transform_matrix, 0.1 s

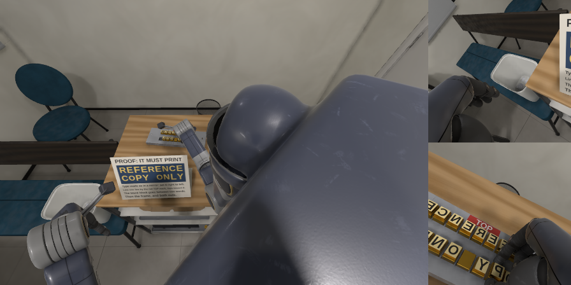R 471 -482 36, 16 11 -98, 37 -93 -5, 9, tips 16 29 124, 16 62 126, 7 44 67, -10 42 60, -21 40 54. L 429 3 230, 0 0 -100, -100 0 0, 96, tips 15 12 123, 21 -106 124, 4 -106 125, -13 -107 122, -28 -104 102. Base. Head -62 54. Camera 67 -66 771, 27 -52 -81, -88 -47 0
right matrix: 0.915 0.371 0.159 0.471 0.356 -0.927 0.115 -0.482 0.190 -0.048 -0.981 0.036; gripper: 0.009; thumb: 0.016 0.029 0.124; index: 0.016 0.062 0.126; middle: 0.007 0.044 0.067; ring: -0.010 0.042 0.060; little: -0.021 0.040 0.054
left matrix: 0.000 -1.000 -0.002 0.429 -1.000 0.000 0.002 0.003 -0.002 0.002 -1.000 0.230; gripper: 0.096; thumb: 0.015 0.012 0.123; index: 0.021 -0.106 0.124; middle: 0.004 -0.106 0.125; ring: -0.013 -0.107 0.122; little: -0.028 -0.104 0.102
base: 0.000 0.000 0.000
head: -1.083 0.943

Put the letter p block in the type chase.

right matrix: 0.915 0.371 0.158 0.471 0.356 -0.927 0.117 -0.481 0.190 -0.051 -0.980 0.035; gripper: 0.000; thumb: 0.016 0.034 0.123; index: 0.016 0.058 0.125; ring: -0.010 0.041 0.061
left matrix: 0.000 -1.000 -0.004 0.429 -1.000 0.000 0.001 0.004 -0.001 0.004 -1.000 0.230
base: 0.000 0.000 0.001
head: -1.081 0.942
